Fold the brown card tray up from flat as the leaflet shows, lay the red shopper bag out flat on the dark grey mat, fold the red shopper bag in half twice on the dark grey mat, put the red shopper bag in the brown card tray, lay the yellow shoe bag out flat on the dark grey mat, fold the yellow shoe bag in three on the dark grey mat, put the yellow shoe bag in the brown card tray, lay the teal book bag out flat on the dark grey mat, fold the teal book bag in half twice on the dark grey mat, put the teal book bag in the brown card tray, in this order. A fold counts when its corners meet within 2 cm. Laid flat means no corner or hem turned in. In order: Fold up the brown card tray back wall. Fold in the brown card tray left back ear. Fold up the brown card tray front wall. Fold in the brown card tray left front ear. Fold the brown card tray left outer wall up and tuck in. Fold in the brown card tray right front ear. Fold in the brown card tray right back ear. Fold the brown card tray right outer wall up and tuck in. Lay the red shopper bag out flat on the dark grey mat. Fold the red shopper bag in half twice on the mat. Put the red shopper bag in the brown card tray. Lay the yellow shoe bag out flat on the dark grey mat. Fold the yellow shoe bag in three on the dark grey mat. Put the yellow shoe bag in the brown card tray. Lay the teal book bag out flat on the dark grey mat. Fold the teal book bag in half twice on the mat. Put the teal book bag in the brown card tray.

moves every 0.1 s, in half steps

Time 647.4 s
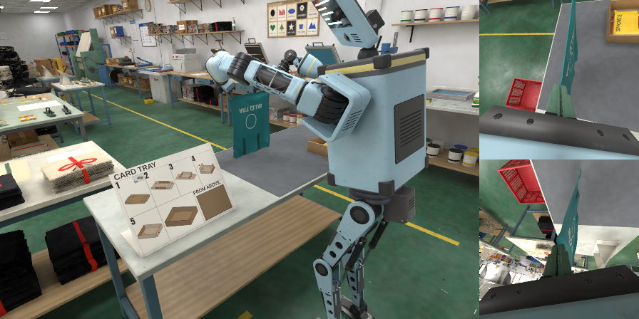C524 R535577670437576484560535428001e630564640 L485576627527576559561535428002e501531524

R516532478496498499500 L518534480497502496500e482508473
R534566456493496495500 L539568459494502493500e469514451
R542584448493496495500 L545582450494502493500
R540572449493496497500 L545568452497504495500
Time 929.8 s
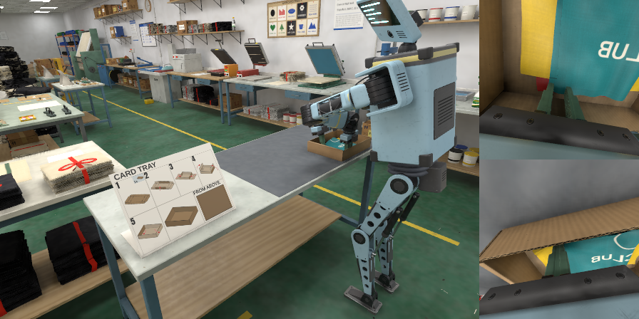C524 R620666661521595476576500565000e685600675 L649668637508599509576488564022e582596592

hold
L500502500498500502500
L500502500497500505497
L498502498
L498502498500500500497
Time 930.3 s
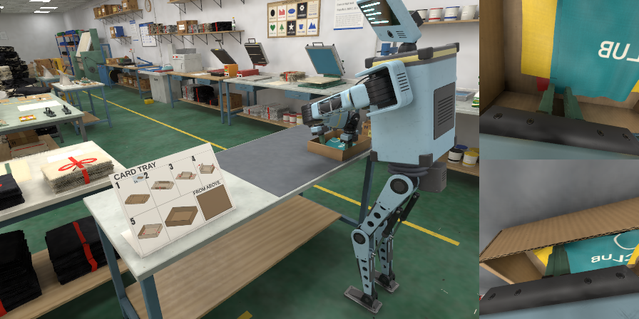C524 R620666661521595476576500565000e685600675 L649668637506600507576491564019e583595593

L498502498502500498500
L498502498502500498497
L495502497502500498500
hold
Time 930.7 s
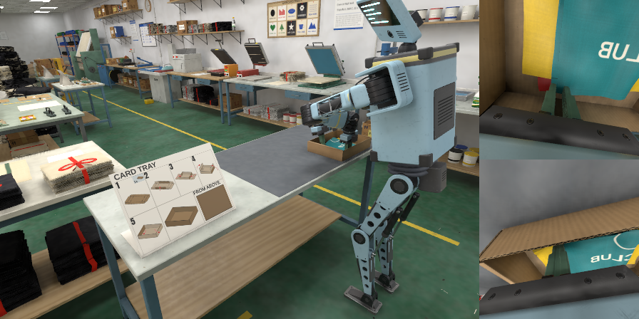C524 R620666661521595476576500565000e685600675 L648668637508599509576489564013e581595591

hold
hold
R500492500 L500494500
R498484502 L498484500
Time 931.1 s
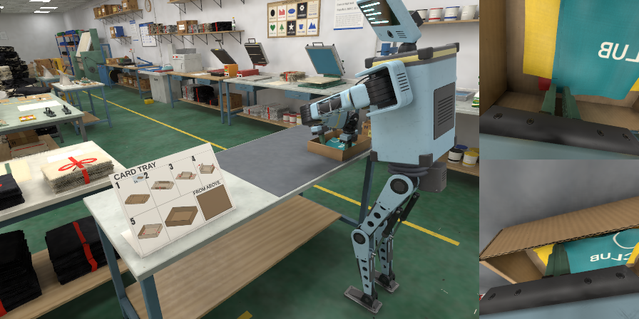C524 R620665661521595476576500565000e685600675 L648667637508599509576488564013e581595591

R498482502 L498478500500498498500
R498482502 L500478500
R500474508502500502500 L498476498498500498500
R501466516505500503500 L496470499493502497500
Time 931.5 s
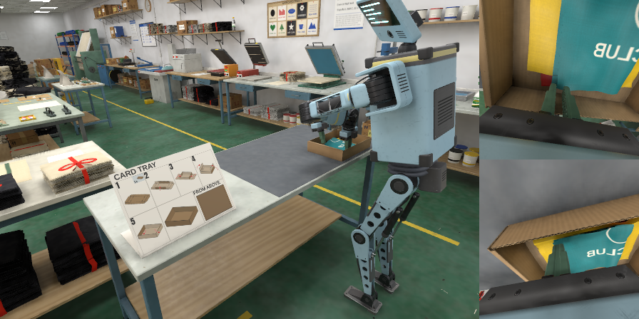C524 R620660663520595477576500565000e686598677 L648661637509599507576488564013e579593591

R503462522505500505500 L494468499489500496500
R503462524505500505500 L494468499487500497500
R503458526505500505500 L491466498487500497500
R503460524505500505500 L491466498489500496500
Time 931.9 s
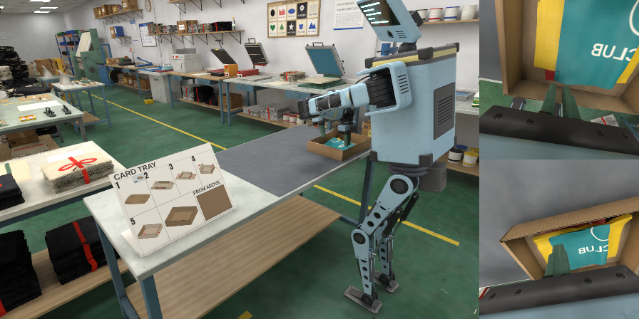C524 R621651668516597481576500565000e689594681 L646654636512599498575492565013e578589592

R501476514 L496480499
hold
R500500500 L500500500498500500500
L500500500
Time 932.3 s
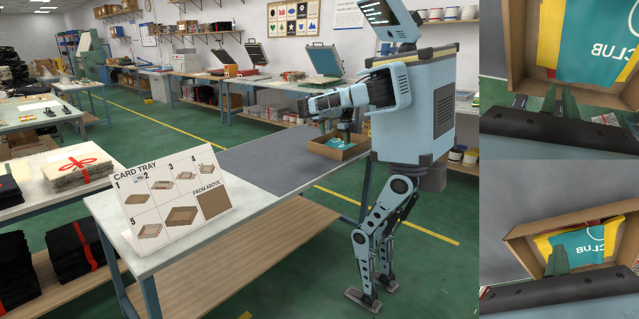C524 R621649669515597482576500565000e690593682 L646652636513599496575493565013e578587592

hold
R504496501502500500510 L500502498500500500503
R529468510507500505509 L497502496496502499500
R553436520510500510513 L495504495493502497493
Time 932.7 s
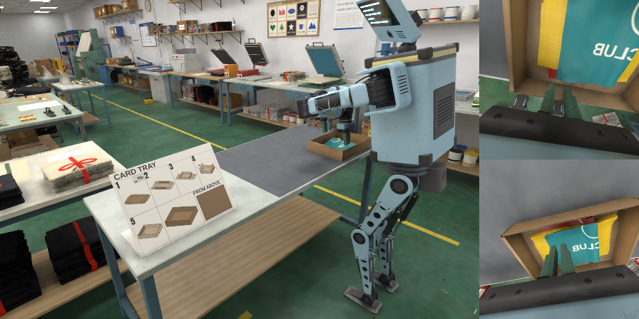C524 R625644671513598486576500565009e693592685 L645652636513599494576494565016e578587592

R566422523513500512500 L496506493491500498500
R566420523512500510508 L494506491491500496492
R566420523512500510500e573452538 L494506491491500496500
R564420523512500510508e575434537 L492506493491500498500
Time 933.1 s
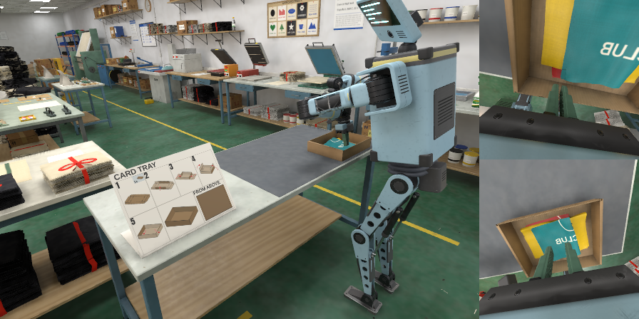C524 R639626676504600495576500565031e710584694 L644654634516598488576496565005e577588591

R566420523512500510500e576436531 L494506493489502498500
R568422523512500510508 L494506491489502496495
R568420523513502512500 L494504491491500496500
R560424522512500510500e571452508 L494506493491500498500
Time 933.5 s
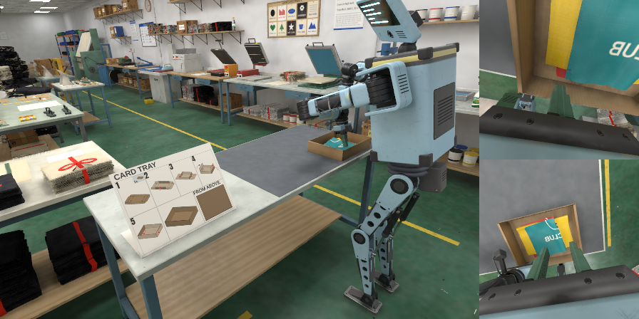C524 R654609681495600505577500564040e727572699 L643655632518596480576499565000e577589591

R538454515507500505500e544462503 L496518491493500497500
R513484503 L500528490
L500534488498500498500
L498532490498500498500
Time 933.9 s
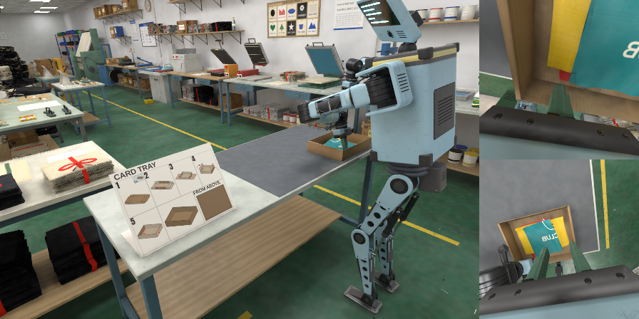C524 R657605682494600507577500564040e733568699 L642661630519595477576500565000e578592590

L500532490498500498500
L502530489498500498500
L501518494
L500508498
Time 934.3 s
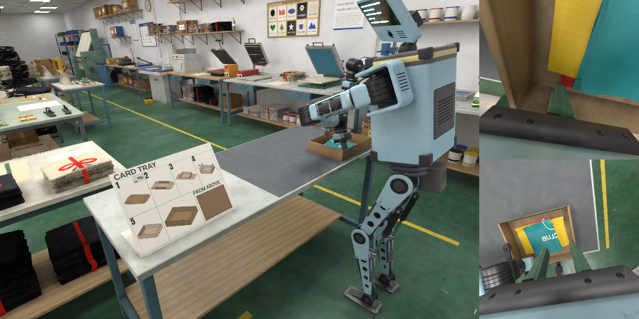C524 R657605682494600507577500564040e733567699 L642666628520595476576500565000e579595588

hold
hold
hold
L502504502
L505508503
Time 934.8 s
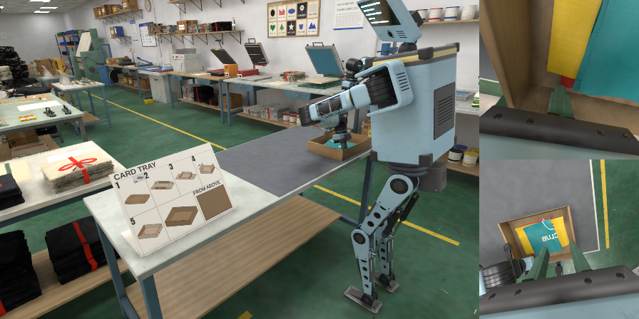C524 R657605682494600507577500564040e733567699 L643667629520595476576500565000e579596589

L503508504
L502508502
L500508500
L500508500
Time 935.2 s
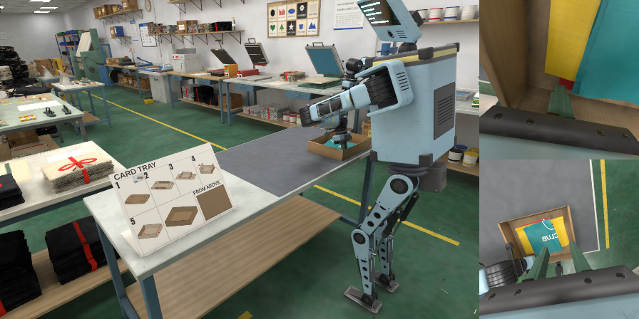C524 R657605682494600507577500564040e733567699 L643668629520595476576500565000e580596589

L500500500
hold
hold
hold
hold
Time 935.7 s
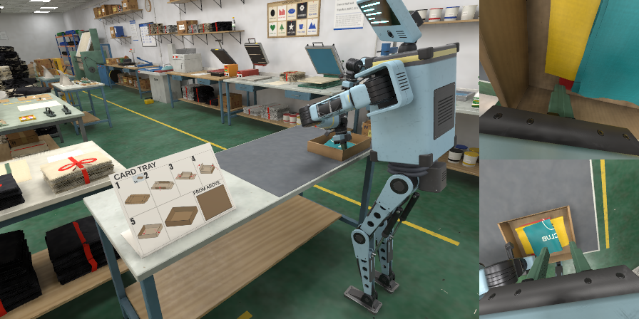C524 R657605682494600507577500564040e733567699 L643668629520595476576500565000e580596589

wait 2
L502502500
L502502502
L505502505
L506502509
